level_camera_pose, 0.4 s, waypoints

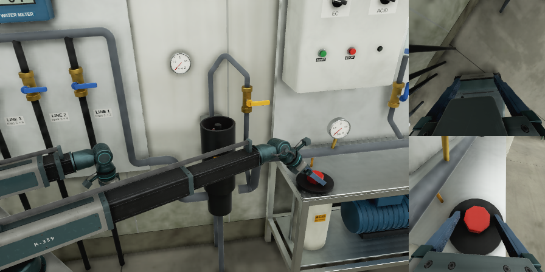R 404 733 1013, 70 69 20, 28 0 -96, 80. L -392 807 965, 0 100 0, 79 0 -62, 80. Camera 1381, -2 47 88, 100 4 0
R601683503570569520528500404080 L402702491500600500579500438080

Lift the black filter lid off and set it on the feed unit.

R588677497577559523528500404080
